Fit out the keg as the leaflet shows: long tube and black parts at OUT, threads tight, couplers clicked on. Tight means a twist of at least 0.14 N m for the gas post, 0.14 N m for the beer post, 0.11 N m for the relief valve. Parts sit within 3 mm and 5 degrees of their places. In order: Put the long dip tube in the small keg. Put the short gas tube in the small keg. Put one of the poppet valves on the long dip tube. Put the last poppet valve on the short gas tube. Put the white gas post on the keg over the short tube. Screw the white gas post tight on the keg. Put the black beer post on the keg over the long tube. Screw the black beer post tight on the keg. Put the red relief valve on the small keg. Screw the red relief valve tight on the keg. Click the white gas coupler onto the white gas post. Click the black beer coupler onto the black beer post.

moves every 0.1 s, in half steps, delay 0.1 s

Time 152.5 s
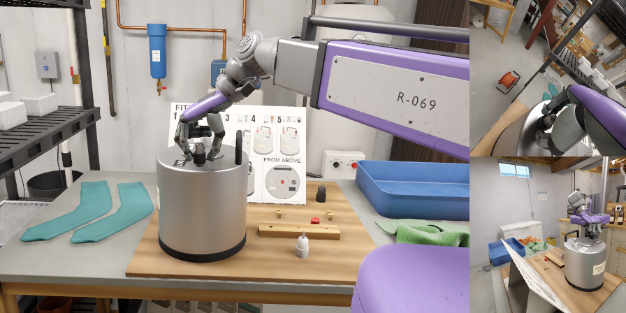C519 R482560427501600501401501483028t515526622i523569623m506569623r491532578l482532570e521511415

R502496499497468502500
hold
hold
hold
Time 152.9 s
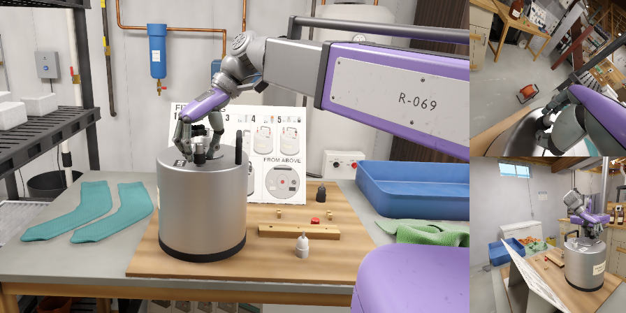C519 R482560427500600500408500461028t515526622i523569623m506569623r491532578l482532570e520511419

hold
hold
R502500499
hold
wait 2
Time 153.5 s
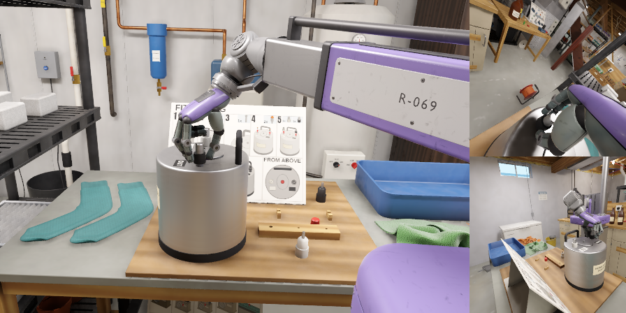C519 R482560427500600500408500461028t515526622i523569623m506569623r491532578l482532570e520511420

Rt500504499i500498500m500497500
Rt500506499i500497500m500496500
R502498499502502499500t500505500m500496500
Rt500499500i500497500m500496500
R502498499500504500500i500497500m500496500
R502498499500506500500i500497500m500496500
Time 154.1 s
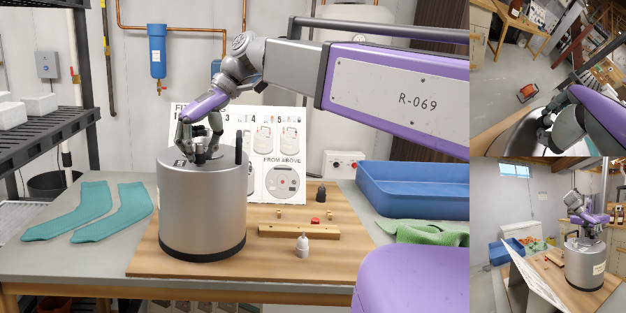C519 R482560427500600500407501462022t515528622i523565623m506564623r491532578l482532570e520511419

R504498499500518500500i500496500m500501500
R503498498500536500500t501504499i500499500m500498499
R503500498500568500500t501510498i500497499m499495498r500499497l501500498
R502500499500594500500t502516495i499493498m499491497r500499496l501499496
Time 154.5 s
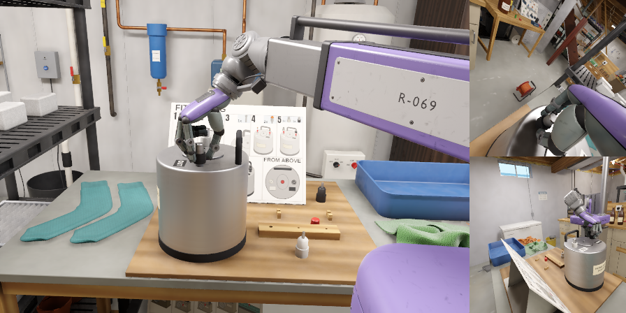C519 R482560427501600500402501479020t515529621i524564623m507563623r491532578l482532570e522511413

R503498498501612502500t502517494i499492497m499491496r500499496l502499496
R502498499503616500500i499492498m500491496r500499496l502499496
R502498499503614500500r500499496l501500496
R502496499503614500500r500499496l501499496
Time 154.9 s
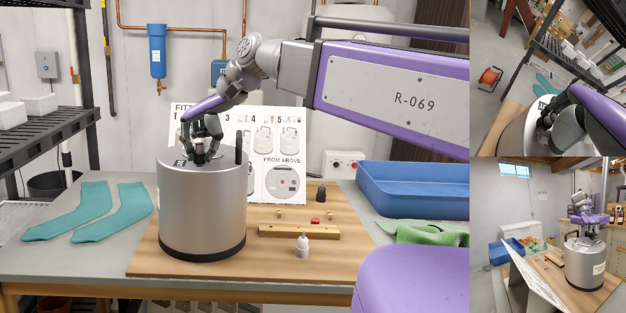C519 R482560427501600499414501550017t515531621i524563622m506562622r491530574l483531564e522512394

R502496499502616499500t502516495i498492498r500499496l501500496
R502498499502616499500r500499496
R502498499502616499500r500499496l500500498
R502496499502616499500r500499496l500500498
